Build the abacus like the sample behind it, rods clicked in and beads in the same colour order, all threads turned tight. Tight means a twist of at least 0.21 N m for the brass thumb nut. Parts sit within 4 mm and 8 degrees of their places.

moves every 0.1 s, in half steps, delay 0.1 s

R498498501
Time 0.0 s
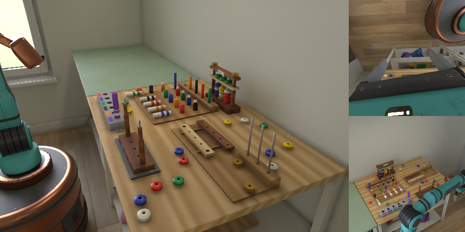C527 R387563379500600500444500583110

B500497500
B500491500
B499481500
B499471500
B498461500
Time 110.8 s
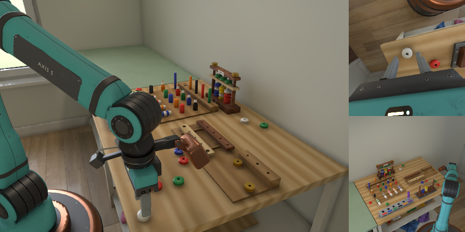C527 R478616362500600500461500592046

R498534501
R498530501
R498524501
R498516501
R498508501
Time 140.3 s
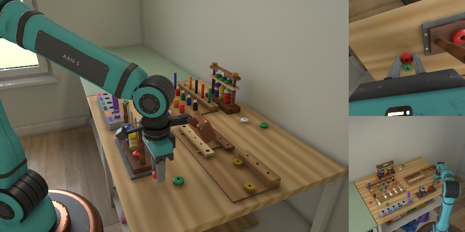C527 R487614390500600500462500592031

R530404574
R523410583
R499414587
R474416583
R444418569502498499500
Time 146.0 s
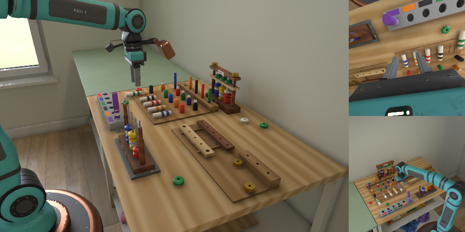C527 R459587495500600499462501592046

R479530652
R481530649502502499500
R481530649
R481530649
R481530649
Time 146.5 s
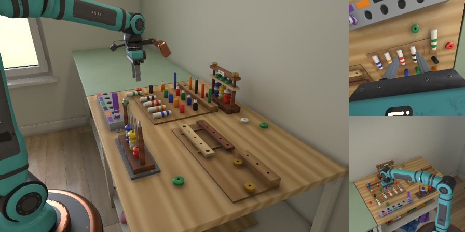C527 R455593529500600499462501593046

R480534647
R481540645
R483552631
R487562613
R491568577
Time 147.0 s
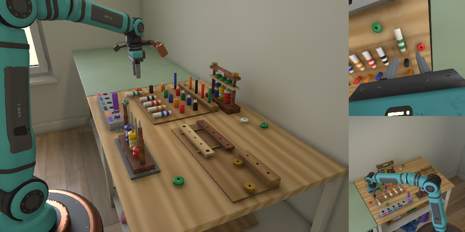C527 R450601562500600499462501593046

R495564546
R496550518
R498534505
hold
hold
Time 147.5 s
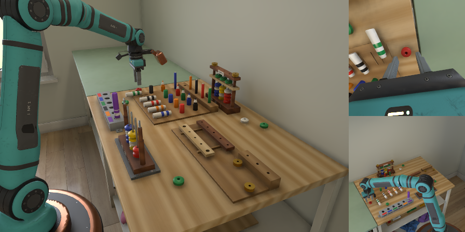C527 R449615573500600499462501593046

hold
R499498498
hold
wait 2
R501496497
R502496495
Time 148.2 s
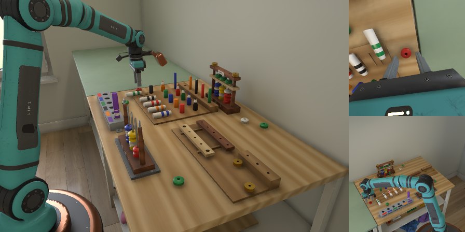C527 R449616573500600500462500593046

hold
hold
hold
R501508496
R504518494
R504530494
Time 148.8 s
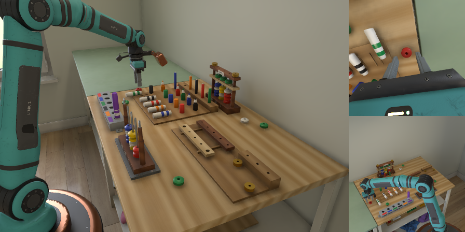C527 R449616573500600500462500593046

R502534495
R499532496
R499524498
R499514498
R499508498
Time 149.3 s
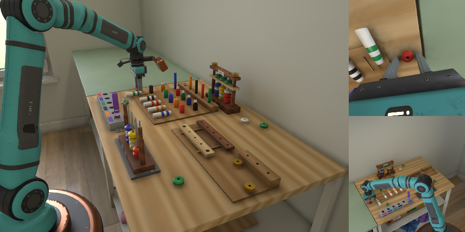C527 R450623572500600500462500593046

hold
hold
R499498498500500500460
R499498498500500500460
R499498498500500500462
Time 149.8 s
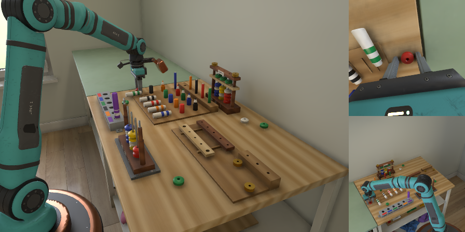C527 R450625572500600500462500593038

hold
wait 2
R501482496
R501466491
R503438473
R505420447
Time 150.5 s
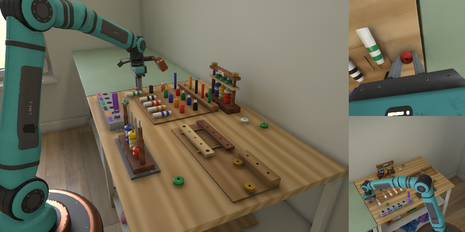C527 R450621571500600500462500593029

R509414412
R513422381
R516436361
R518446352500500500500
R518454347
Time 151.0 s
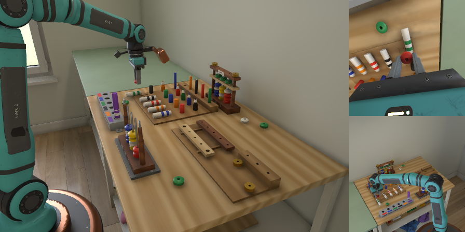C527 R453605549500600500462500593029

R518458347
R518458347
R518458347
R518456347
R517456345
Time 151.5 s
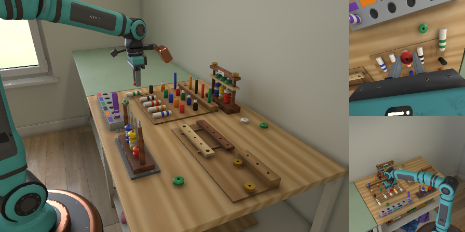C527 R457596515500600501462499593029

R516458348
R516458348497498499500
R518458347
R518456347
R518456347
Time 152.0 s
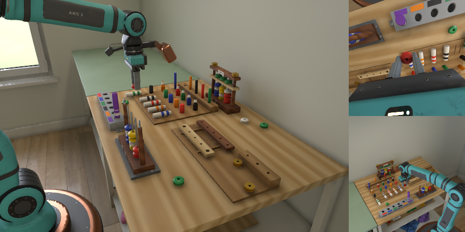C527 R461586481500600501462499592029

R518458347
R518458347
R518458347
R518458347
R518464347498498501500
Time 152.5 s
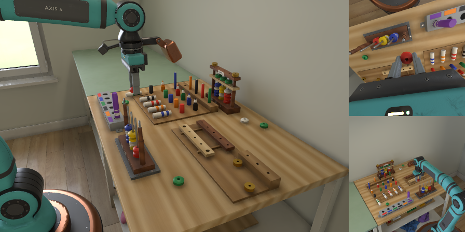C527 R465577447500600501462499592029

R516478354
R515498368
R511524400497500499500
R509544435
R504544469
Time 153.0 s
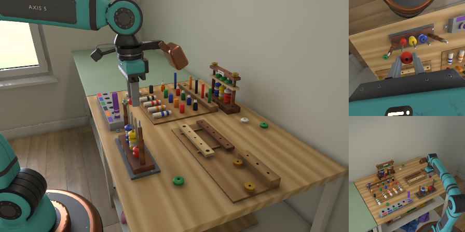C527 R469576419500600501461499592029

R502534487
R499516496
hold
R498500501
hold
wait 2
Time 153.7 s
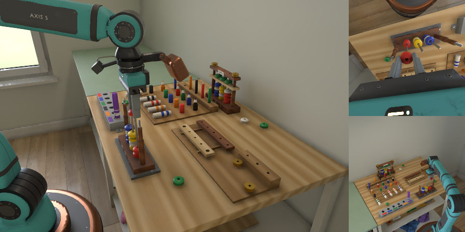C527 R469582416500600500461500592029

hold
hold
R498498501
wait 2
R498504501
R500508500
R500512500
R500512500
R498514501
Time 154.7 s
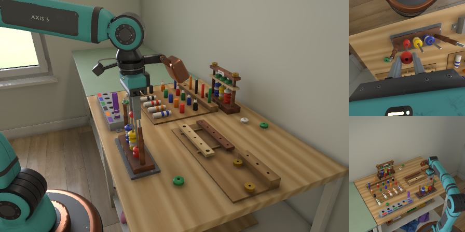C527 R469584417500600500461500592029

R498518501
R497524499
R497532499
R497542499
R498552501
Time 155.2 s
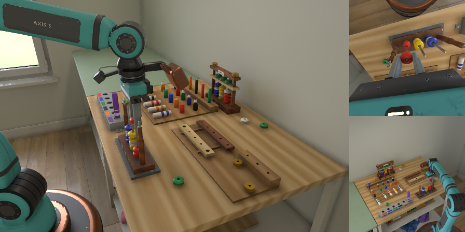C527 R469590417500600500461500592029

R498556501
R498552501
R497540499
R497526499500500500510
R497512499500500500509
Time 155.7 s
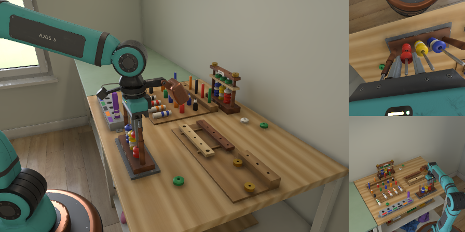C527 R469601417500600500461500592029

hold
hold
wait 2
R498484501
R498466501
R498434501
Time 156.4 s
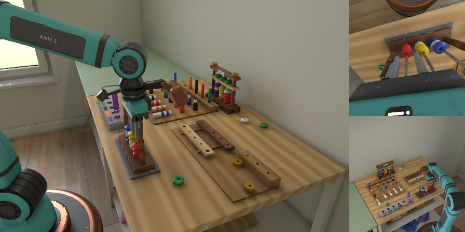C527 R469601417500600500461500592038

R501414502500502500500
R519412512500512500500
R542430528500524500500
R577464549500544500500
R604490567500562500500
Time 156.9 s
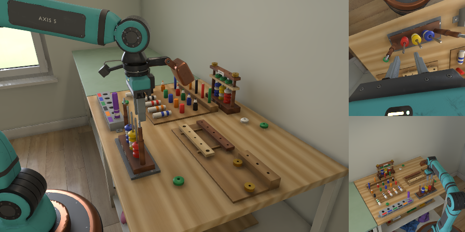C527 R474585420500600500470500595038

R622512582500574500500
R628522586500578500508
R628526586500578500500
R628528586502578499500
R628528586501576497500
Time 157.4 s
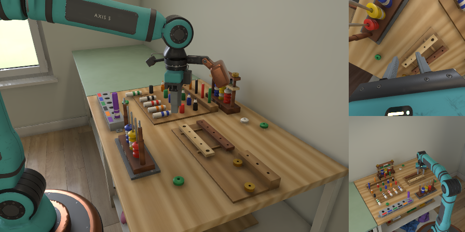C527 R502588438499600500527501596046

R629526588501576497500
R628526586499578498500
R629526588500578500500
R628526586500578500500
R629526588502578499500
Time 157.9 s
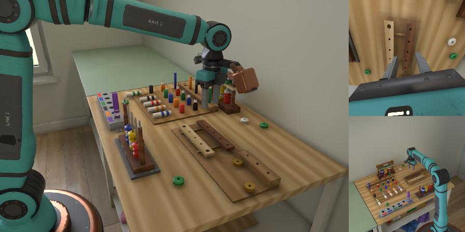C527 R531595458500600500577501564046

R628526586499578498500
R626530585499576498500
R617542579499570498500
R603556570502562499500
R570566549502544499500
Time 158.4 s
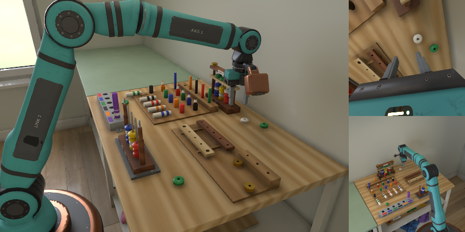C527 R560603477500600499599500510046

R542566530502526499500
R517552511501512497500
R504534505
R498516501
hold
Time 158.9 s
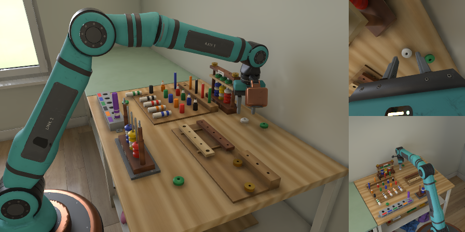C527 R568615482500600500600500493046

hold
R498498501
hold
R498500501
R497506497
R496518495
